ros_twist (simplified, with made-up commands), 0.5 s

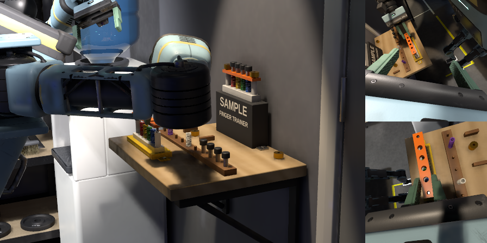R 399 -69 89, -3 61 -79, 100 4 0, 23. L 341 198 260, -16 -77 -61, -80 47 -38, 110. Camera -46 -1386 443, 35 90 -25, 93 -37 -2

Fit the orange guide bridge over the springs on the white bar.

right_twist: {linear: {x: 0.001, y: -0.001, z: -0.026}, angular: {x: 0.00, y: 0.00, z: 0.00}}
right_gripper: {position: 0.000}
left_twist: {linear: {x: 0.000, y: 0.000, z: 0.000}, angular: {x: 0.00, y: 0.00, z: 0.00}}
left_gripper: {position: 0.110}
